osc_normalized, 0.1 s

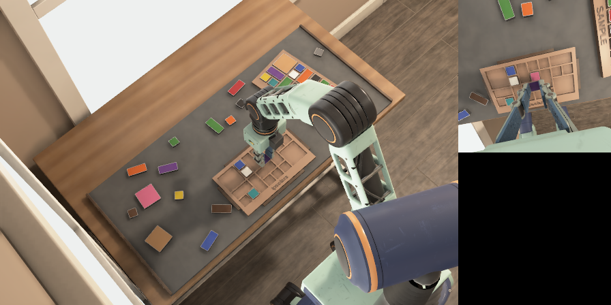R 422 -20 68, 0 1 -100, 4 -100 -1, 23. Base. Camera -90 438 1547, 36 -24 -90, -66 -75 -7

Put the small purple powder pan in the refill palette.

[0.023, -0.142, -0.012, 0.006, 0.001, -0.017, 0.74, 0.000, 0.000, 0.000]
